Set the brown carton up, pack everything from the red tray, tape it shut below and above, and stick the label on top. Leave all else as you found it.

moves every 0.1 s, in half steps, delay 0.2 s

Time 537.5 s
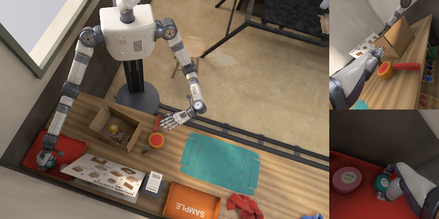C567 R343851293496599489439488421052t515513624i524580625m507580625r491540559l479539554e380790397 L539828360461591482582543538030t556396574i527356597m505347602r482355597l460377585e568805454

R530424514494496487500
R560424527492492475500
R584430536490486469500i499493500r500501499l500501499
R594430538490484469500
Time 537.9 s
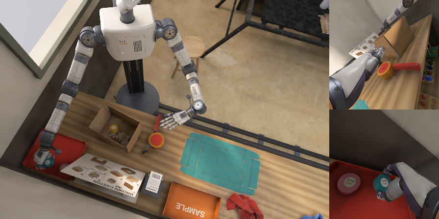C567 R348838295503599485440490420052t515513624i524580625m507580625r490541557l479540552e377795404 L539828360461591482582543538030t556396574i527356597m505347602r482355597l460377585e568805454

R599430541489482472500e496528548
R599430541489480478500
R598432543491480484500r500502499
R600432543492478488500
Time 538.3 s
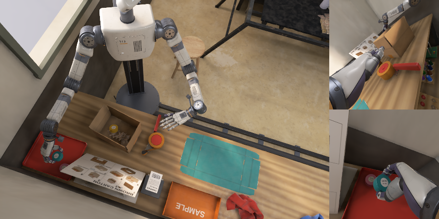C567 R368822303525595479449495414052t515513624i523580626m507580625r490542556l478541551e377801415 L539828360461590482582543538030t556396574i527356597m505347602r482355597l460377585e568805454

R605432542492478494500
R606436543492478499500
R607442545494478505500
R610446548495478510500
